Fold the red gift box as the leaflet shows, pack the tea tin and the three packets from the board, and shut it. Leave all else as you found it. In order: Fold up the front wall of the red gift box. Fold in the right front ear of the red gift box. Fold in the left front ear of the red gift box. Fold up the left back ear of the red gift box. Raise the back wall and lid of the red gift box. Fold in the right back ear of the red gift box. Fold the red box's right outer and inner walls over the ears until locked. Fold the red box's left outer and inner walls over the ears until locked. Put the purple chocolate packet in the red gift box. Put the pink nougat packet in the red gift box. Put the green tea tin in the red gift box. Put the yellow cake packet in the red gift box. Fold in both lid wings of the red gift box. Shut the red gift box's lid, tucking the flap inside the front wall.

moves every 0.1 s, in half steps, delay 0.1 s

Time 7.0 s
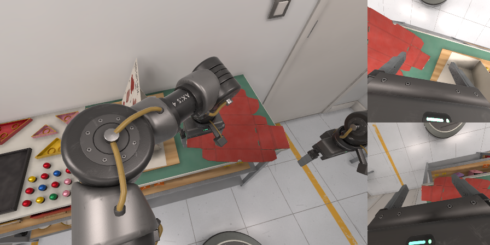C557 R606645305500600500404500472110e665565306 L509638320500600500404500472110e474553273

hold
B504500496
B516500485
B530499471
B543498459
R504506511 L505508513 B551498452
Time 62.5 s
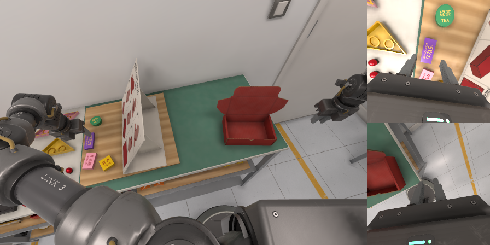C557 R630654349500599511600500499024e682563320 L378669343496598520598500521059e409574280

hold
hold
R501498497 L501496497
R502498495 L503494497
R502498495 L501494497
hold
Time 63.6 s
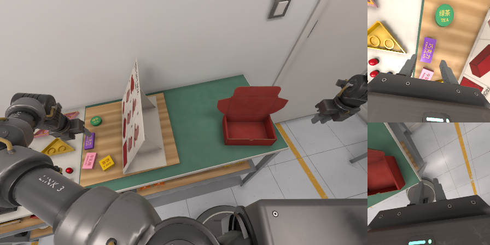C557 R630654348500599511600500499024e682563320 L379669342496598520598500521055e409573279

L493568511500500500497
L492574513
L494566513
L497550510
L499528504
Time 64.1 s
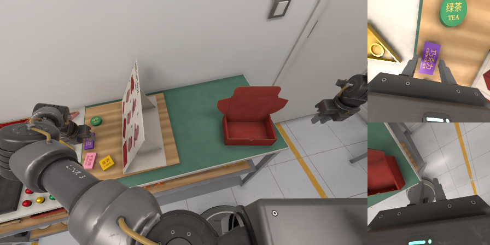C557 R630654348500599511600500499024e682563320 L377686345496598520598500521052e414584288

L501510502
L500500500502502499497
L500500500500502500496
L500500500500500500500
hold
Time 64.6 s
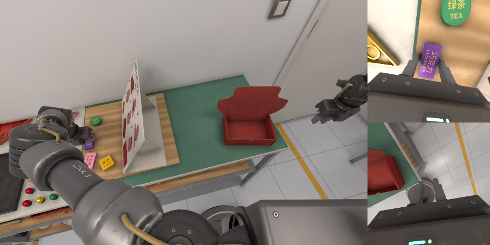C557 R630654348500599511600500499024e682563320 L377688346496598520598500520047e416587289

L500498500500500500497
hold
L500500500500500500497
hold
L500500500500500500497
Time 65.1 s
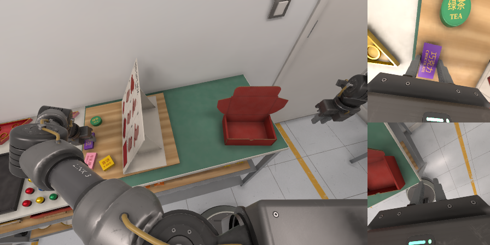C557 R630654348500599511600500499024e682563320 L377688346496598520598500520042e416587290

hold
hold
hold
L501480496
L502452489
L503430484
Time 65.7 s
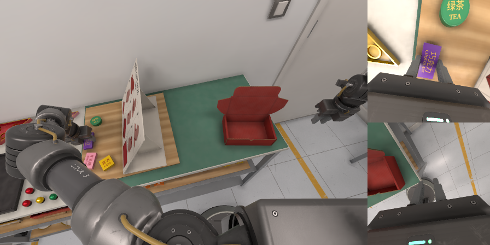C557 R630654348500599511600500499024e682563320 L377686346496598520598500520040e415586289

L505426483
L502448489
L501478496
hold
hold
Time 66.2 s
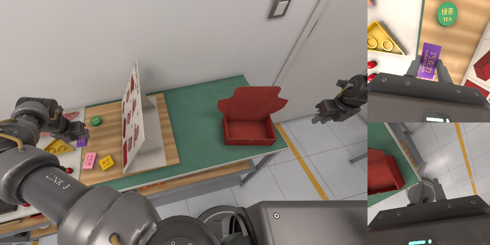C557 R630654348500599511600500499024e682563320 L378673343496598520598500520040e410576281

hold
hold
hold
L502498499
L500498500
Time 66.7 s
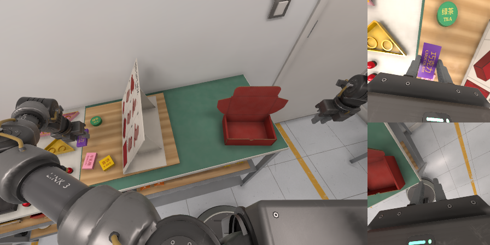C557 R630654348500599511600500499024e682563320 L378673343496598520598500520040e410576281

hold
hold
hold
L513462495500506500500
L530426494497514499500
L551400499497522499500
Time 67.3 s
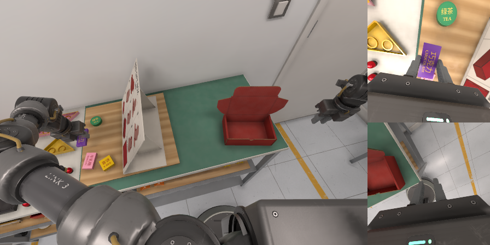C557 R630654348500599511600500499024e682563320 L378671342497598520598500519040e409575280

L572394504497528499500
L586394510497530499500
L593400510495530498500
L598406512495530498500
L604410512497532497500
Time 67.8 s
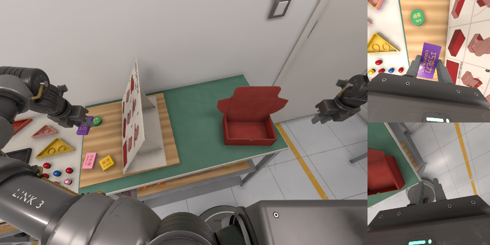C557 R630654348500599511600500499024e682563320 L396645344502598518600499496040e407564273

L608416511497532497500e512456515
L614422511497532497500e516448522
L620430509497530497500e519446523
L626438509499530496500e523448528
L628448508499530498500e529446534
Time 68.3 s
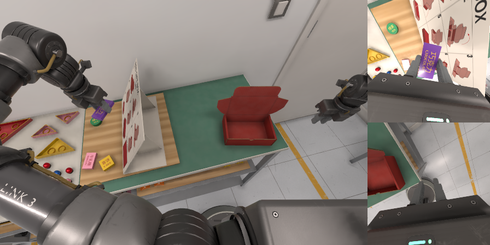C557 R630654348500599511600500499024e682563320 L424624347508599515595497469040e410553277

L630456507499530498500e535444539
L634468506499530496500e539450545
L635478505499530496500
L640488506499532498500
L637496505501530497500
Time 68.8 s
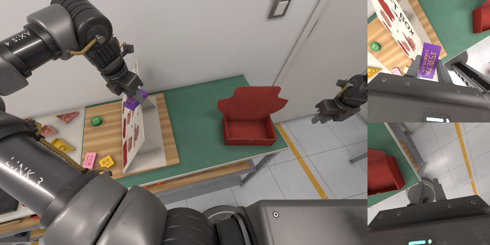C557 R630654348500599511600500499024e682563320 L458614348513598512583496445040e419540287

L639506504501530497500e559478564
L637514503501530497500e564486568
L637522503501532497500e569500575
L635528503501530497500e576508577
L633536504501530497500e584510574
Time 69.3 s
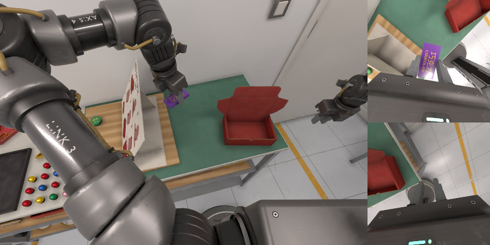C557 R630654348500599511600500499024e682563320 L492616350516598509565496424040e434536305

L632542502503530497500e591514572
L628546502501530497500e594520567
L625550500501530497500e599526563
L623558499504530499500e603534559
L623562501504530499500e608538553
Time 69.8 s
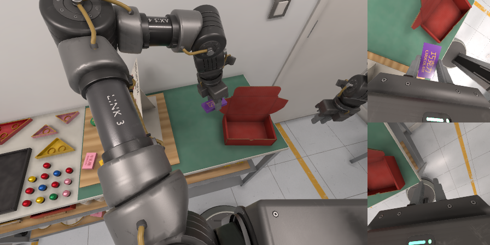C557 R630654348500599511600500499024e682563320 L526627350519598505543496410040e459540323

L619566500504530499500
L613570501504528499500
L610574499504528499500
L608580498504530499500
L604586499504530499500
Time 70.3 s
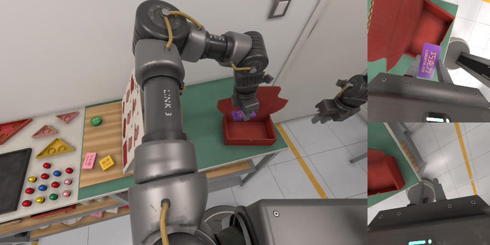C557 R630654348500599511600500499024e682563320 L556645350521598502518498402040e487552335

L595594498504528499500
L578604498502518499500
L554610498502508499500
L527608499
L507598502
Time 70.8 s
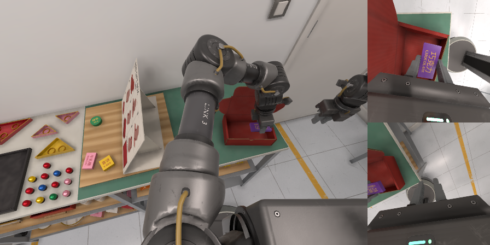C557 R630654348500599511600500499024e682563320 L579670350521598499498499400040e512572336

L497580503
L496558501
L496532501501500502500
L498510501501500502506
hold
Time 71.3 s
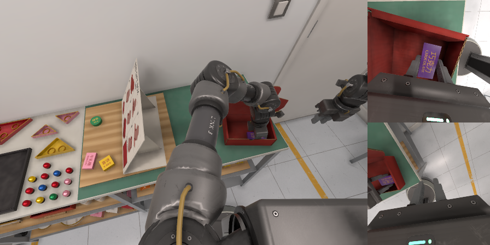C557 R630654348500599511600500499024e682563320 L580688350521598499498500400040e516585334

hold
hold
L500500500
hold
hold
hold
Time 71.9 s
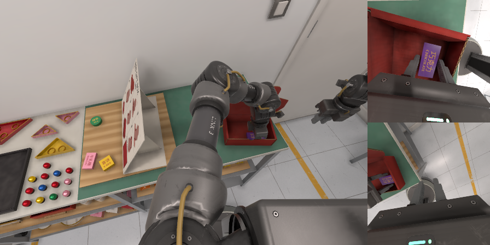C557 R630654348500599511600500499024e682563320 L580689350521598500498500400046e517585334

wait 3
L498500501
hold
hold
L499500498
hold
L500478500
L500440500e490448508
L494404500501498497500
L480380498503492497500
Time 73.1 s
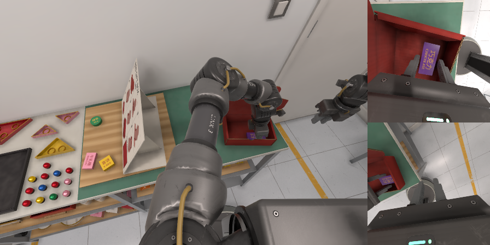C557 R630654348500599511600500499024e682563320 L580683350521598500498500400046e516581334

L456378496505484496517
L430386495506476494500
L408400492506474492500
L395406492505472490500
L389414491503472490500
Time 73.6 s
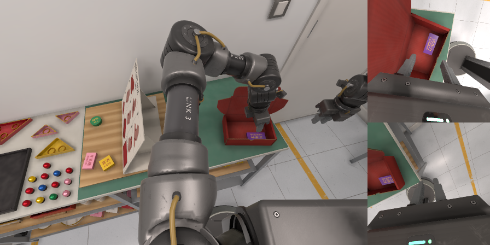C557 R630654348500599511600500499024e682563320 L567654349525597508513505401063e494560336

L384420490503472490500e368442464
L380426491503474490500
L378432492501474491500
L375438493499472492500
L375442495499472492500
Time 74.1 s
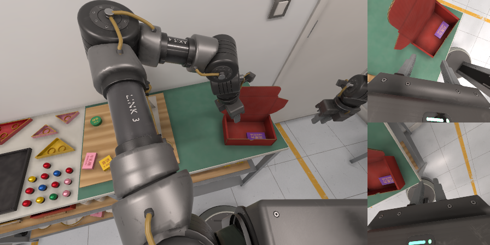C557 R630654348500599511600500499024e682563320 L537634347530594518537506407063e459546326

L372448497499474492500e379482409
L370452497497476492500
L368456498496474495500
L366462499494474496500
L367470500494474496500
